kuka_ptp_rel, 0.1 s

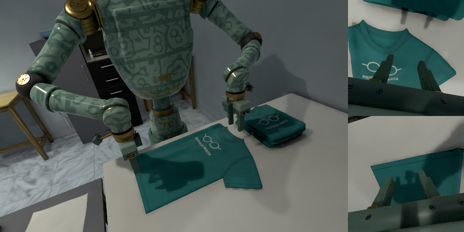R joints 46 46 -77 102 76 -88 -8, 390 -234 856, 6 -1 -100, -100 -1 -6, 50. L joints 37 38 -65 102 75 -100 -4, 388 193 857, 6 1 -100, 100 0 6, 50. Torso joints 440. Base. Camera 878 -210 1311, -81 25 -53, 37 92 -14

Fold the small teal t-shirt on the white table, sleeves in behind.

R: PTP_REL {A1 0.79, A2 -1.24, A3 0.32, A4 -3.07, A5 2.18, A6 -0.30, A7 -2.18}
L: PTP_REL {A1 1.03, A2 -1.34, A3 0.11, A4 -2.97, A5 1.37, A6 -0.35, A7 -1.48}
